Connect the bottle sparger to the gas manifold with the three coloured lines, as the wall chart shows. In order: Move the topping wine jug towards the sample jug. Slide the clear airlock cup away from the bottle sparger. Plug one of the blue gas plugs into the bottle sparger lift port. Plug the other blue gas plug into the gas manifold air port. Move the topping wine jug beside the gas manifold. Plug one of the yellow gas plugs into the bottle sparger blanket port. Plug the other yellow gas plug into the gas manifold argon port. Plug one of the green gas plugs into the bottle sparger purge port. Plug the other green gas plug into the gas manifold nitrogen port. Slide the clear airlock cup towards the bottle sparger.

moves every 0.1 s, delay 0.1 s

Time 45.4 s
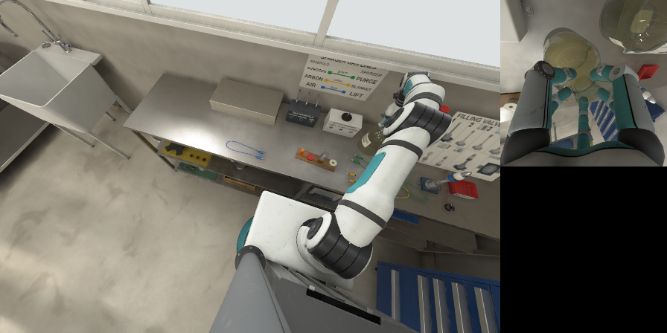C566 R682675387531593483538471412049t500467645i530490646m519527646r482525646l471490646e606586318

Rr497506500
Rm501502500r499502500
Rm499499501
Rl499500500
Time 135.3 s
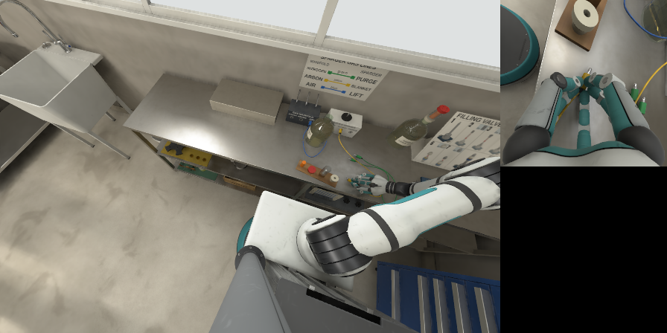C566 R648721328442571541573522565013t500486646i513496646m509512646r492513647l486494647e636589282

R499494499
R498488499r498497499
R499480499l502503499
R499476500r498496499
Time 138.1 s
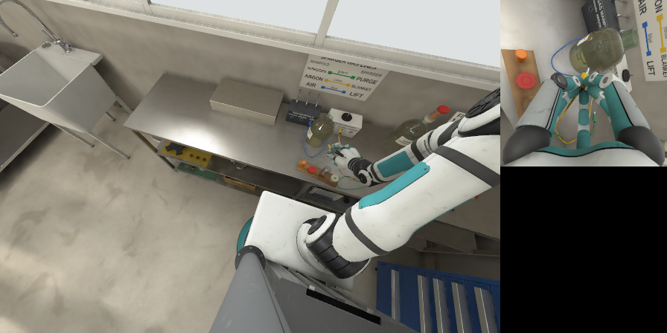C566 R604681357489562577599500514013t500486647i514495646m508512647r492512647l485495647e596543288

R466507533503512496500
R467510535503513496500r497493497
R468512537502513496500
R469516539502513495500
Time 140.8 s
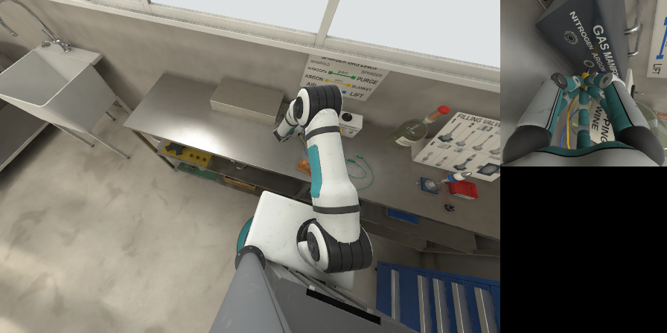C566 R577710415557553563582474449013t500486647i514495646m508512647r492512647l486495647e547585332

R502499505
R502499504l507509495
R502499502
R501499502
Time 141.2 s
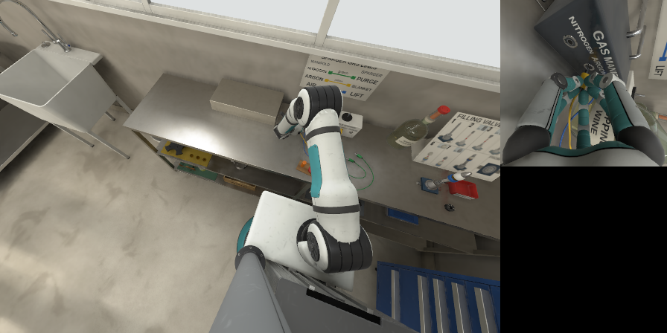C566 R577711417557555561582473449013t500486647i514495646m508512647r491512646l486495646e548585333

R501499502
R501499501
R501498500l508510495
R501498500
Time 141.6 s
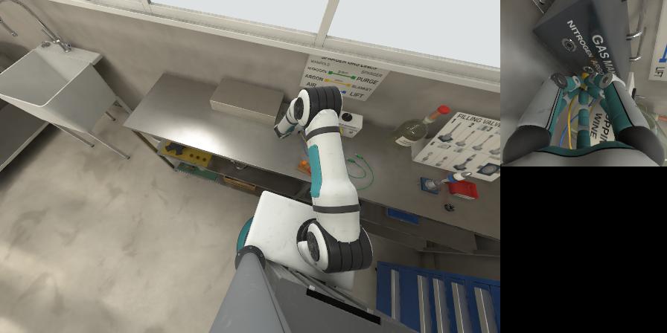C566 R578711419557555561582473449013t500486647i514495646m508512647r491512647l486495647e548586333

hold
hold
R501498502
R502497505r497490497l509510494
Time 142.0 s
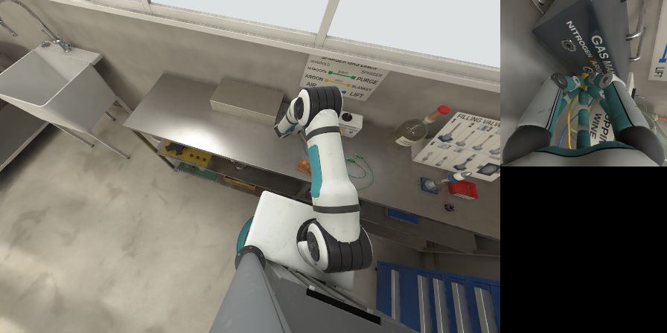C566 R578710419557555561582473449013t500486647i514495646m508512647r491512647l485495647e548586333

R502496507
R502496508
R502497508
R502496509r498488496
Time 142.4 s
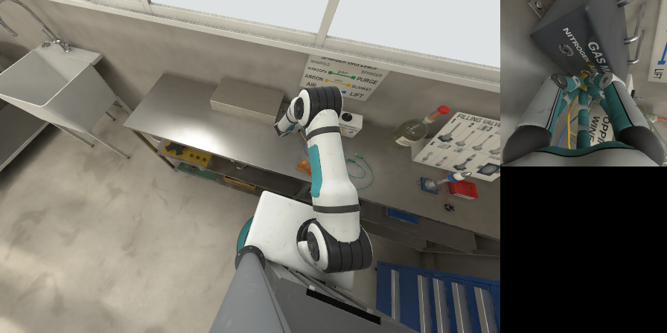C566 R578710421557555561582473449014t500486647i514495646m508512647r490513647l485496647e548586333

R503495511r499488496l511508493
R503495512r500487495l513507493
R503495512r502486495l514507492
R503495510r503486494l516507491
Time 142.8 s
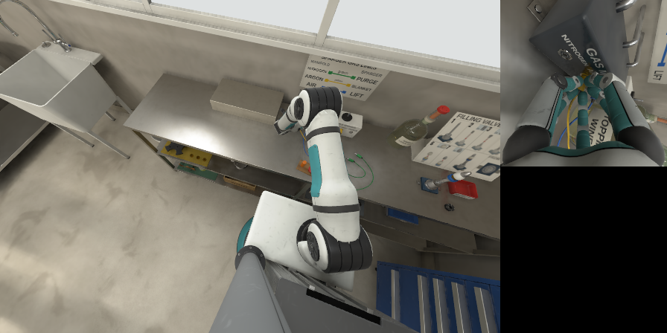C566 R578709423557556560581473449016t500486647i514495646m508512647r487514649l481497648e549587334

R502495509r504485493l517506491
R502496509r506484492l518506490
R503497509l519505490
R504497509r507484491l520505489
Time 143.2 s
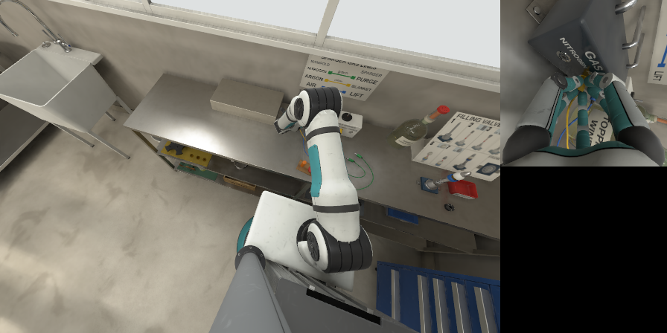C566 R578709424557556560581472449016t500486647i514495646m508512647r487515649l481497648e548587334

R504496509r508483491l521505489
Rr508483491l521505489
Rr509483490l522505488
Rr509482490
Rl522505488
Rr509482489l523504488
R503495509r510482489l523504487
R503498504l524504487
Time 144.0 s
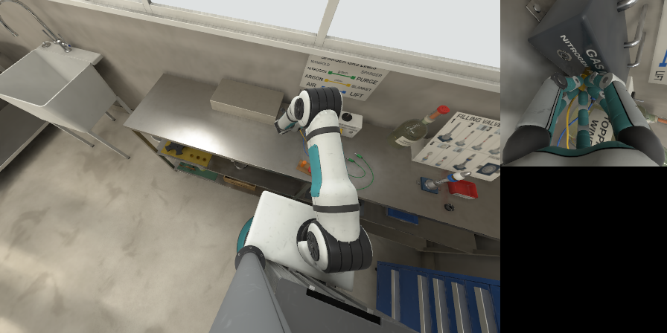C566 R578710423557557560581472449015t500486647i514495646m508512647r489514648l483496647e549587334

R503500499r510481488
R501500498
R500497498t500498500i501500500m501501500r504485490l518507488
R499495500t500495500i505499501m502504500r500489492l512506490
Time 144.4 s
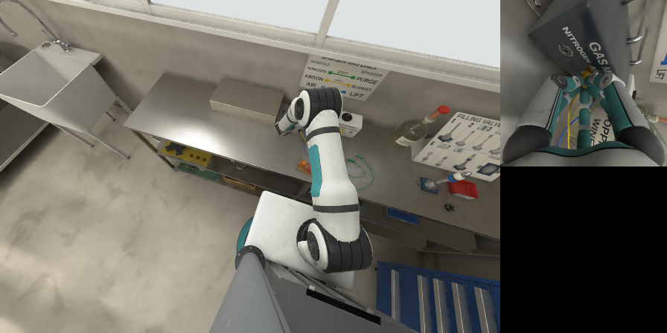C566 R578711421557556560581473449011t500485647i514495646m509511647r496510645l490493646e549587334

R499495502t500492500i508498501m504507500r495494494l506505491
R499494502t500492500i508497500m504507500r493497495l503505491
R499494502t500495500r492498496l501505493
R498495501r493498497l500505495
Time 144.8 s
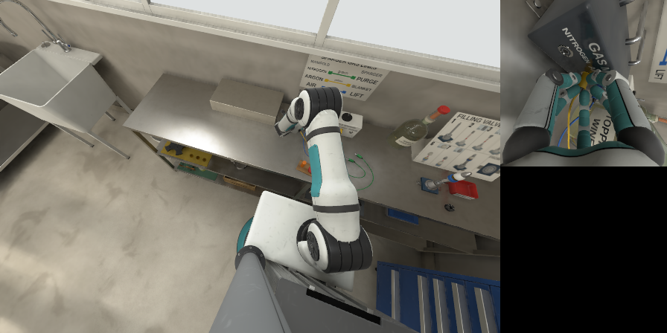C566 R578710421557555561582473449022t500478647i520494647m512517647r492511643l489493643e548587333

R498496498r496500499l492500504
R497495497r496501501l488496508
R497495496r497502502l489496508
Rr500506505
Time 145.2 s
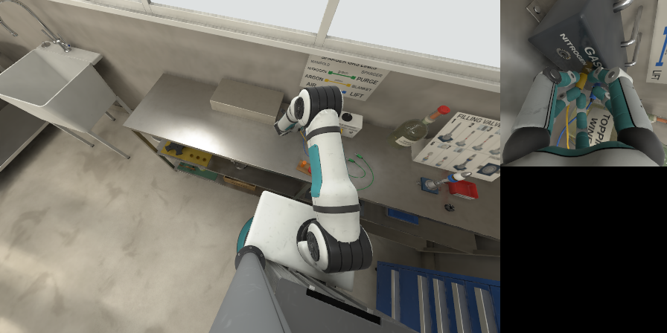C566 R577709422557555561582473449029t500476647i523492646m514519647r485512641l485496642e548585333

R500498498r501507504
hold
Rl499499500
R500496498
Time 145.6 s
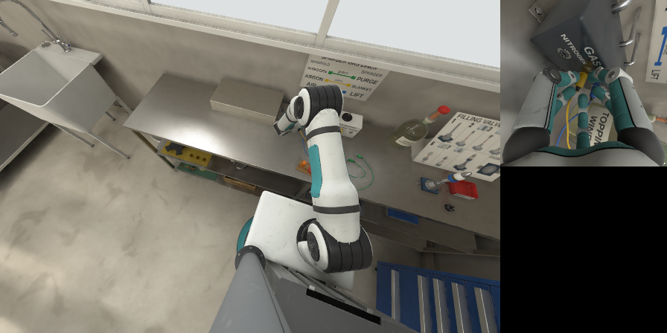C566 R577708421557555561582473449032t500476647i523492646m514519647r486518646l478493646e548585332

R499484496
R498468493
R500455488
R503449484
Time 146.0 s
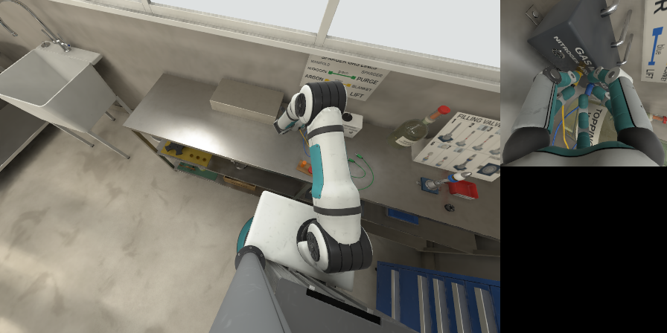C566 R576702420557555561582473449032t500476647i523492646m514519647r486519646l477493646e548579330

R509448481
R515449479500500500500
R522452476503495500500
R527456474506490501500
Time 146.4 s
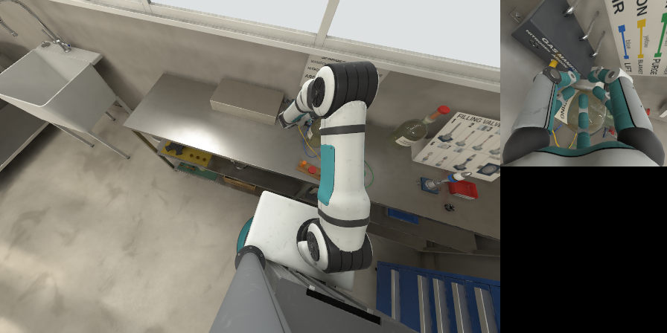C566 R579680413556555562582473449032t500476647i523492646m514519647r486519646l477493646e550559319

R529465473507488502500
R529471475507487503500
R529477476506487504500
R529481478505488504500
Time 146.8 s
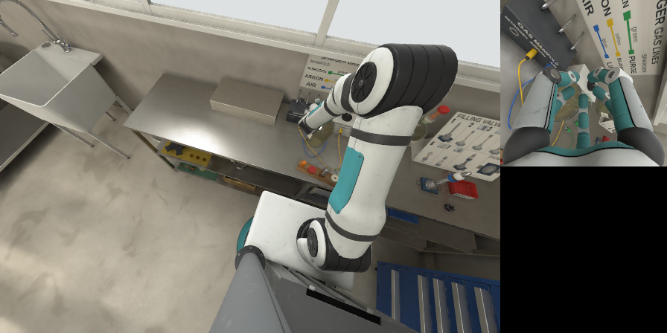C566 R591664403543550575590480461032t500476647i523492646m514519647r486519646l477493646e561544306

R529484478504488504500
R529486479503488504500
R530488479502488505500
R530490479502489505500
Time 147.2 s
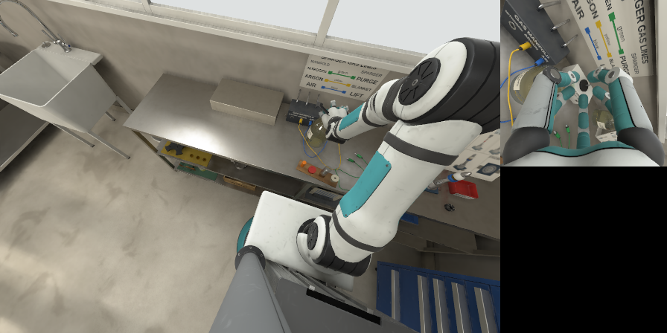C566 R603657394526548584597488477032t500476647i523492646m514519647r486519646l477493646e572538295

R531492479501489505500
R532494479500488505500
R533496479499488505500
R533499479499488505500
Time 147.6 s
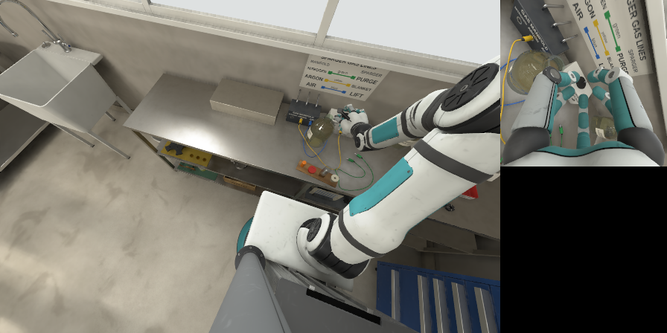C566 R615654386508548588600496493032t500476647i523492646m514519647r486519646l477493646e582537288

R536501478498487505500
R538503476497486506500
R542508474495485506500
R545513473493484506500
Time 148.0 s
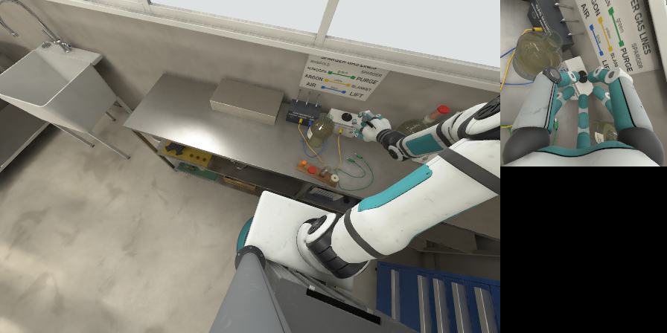C566 R630654378488550586599504511032t500476647i523492646m514519647r486519646l477493646e595540284

R546518474491483505500
R545523475489482504500
R542529477487482503500
R538534480487483501500
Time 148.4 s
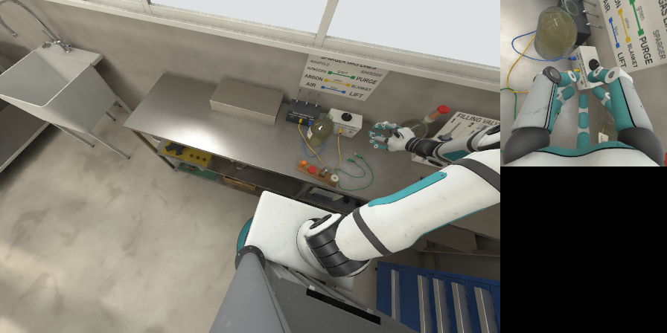C566 R649662367464558573593514534032t500476647i523492646m514519647r486519646l477493646e612552284

R533539483488486499500
R529544486491490498500
R522548490494494498500
R516551493
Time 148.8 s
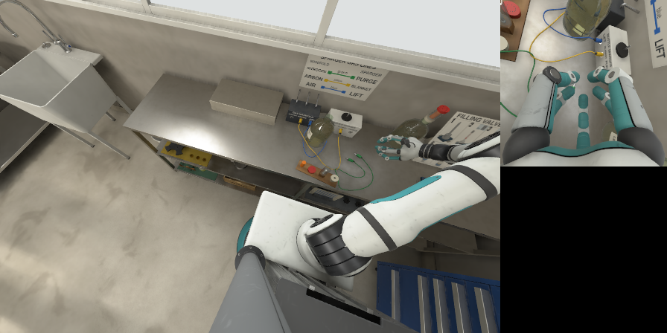C566 R664680359451569553584522550032t500476647i523492646m514519647r486519646l477493646e626572287

R510550497
R505548499
R500541502
R498533502
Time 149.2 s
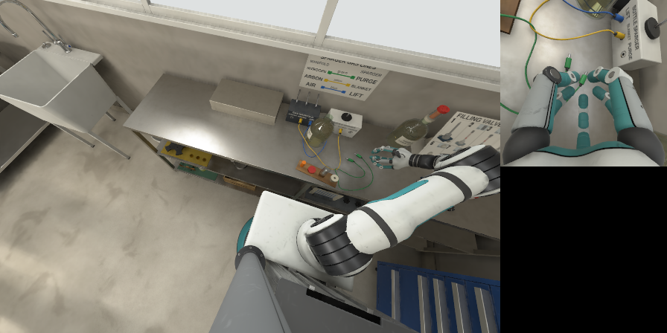C566 R669702358450570550583523551032t500476647i523492646m514519647r486519646l477493646e633591290

R497519502
hold
hold
hold
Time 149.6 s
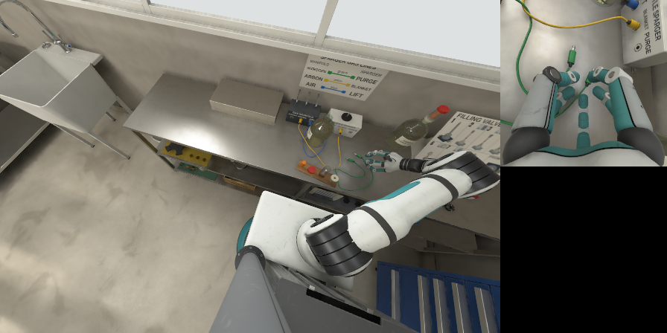C566 R669711359450570551583522551032t500476647i523492646m514519647r486519646l477493646e634598291

hold
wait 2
R497499500
hold
hold
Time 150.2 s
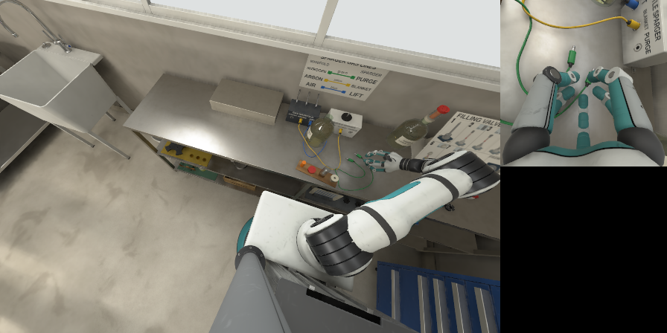C566 R669711359450571551583522551032t500476647i523492646m514519647r486519646l477493646e634598291

hold
R494501500500496500500
R488504501500492500500
R481508503500487500500
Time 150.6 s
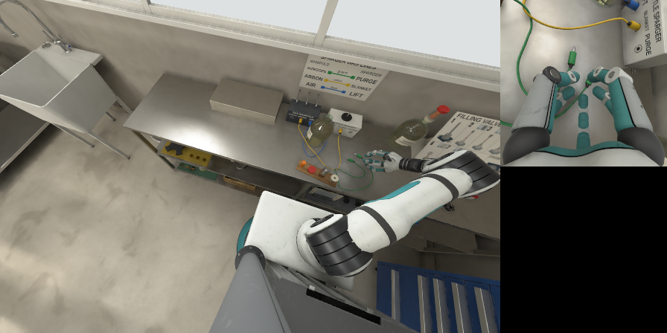C566 R668711359449571549582522553032t500476647i523492646m514519647r486519646l477493646e634598291

R476511503501484500500
R476512504501485500500
R479512504500489500500
R486510503500494500500
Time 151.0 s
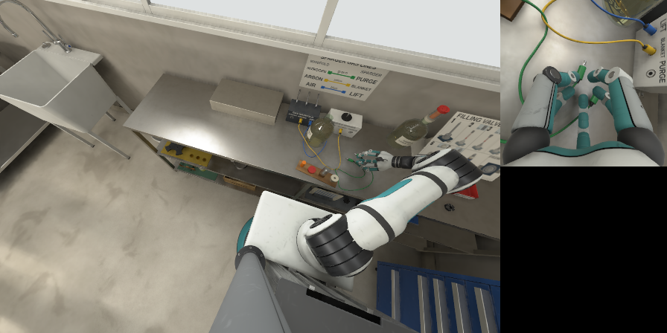C566 R659716360440570539570522568032t500476647i523492646m514519647r486519646l477493646e632604296

R491508502t500502500i499501500m499498500r501500501l501501500
R496503501t500506500i495502500m497496500r503497501l504502500
R499501500i492503500m497496500r505494500
R499501500t500506500i495501500m497496500r503496500l504501500
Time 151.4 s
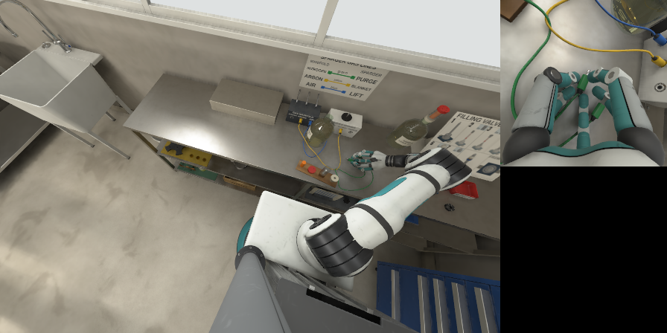C566 R655720361438570535566522572029t500478647i522493647m513518647r487519647l478493646e631606298

Rt500505500i495502500m497495500r503495500l505501500
R499500500i496501500m497496500
R499500499t500502499i498501499m498498499r501498499l501500499
R499500499i498501500m499499500r501498500l503502500
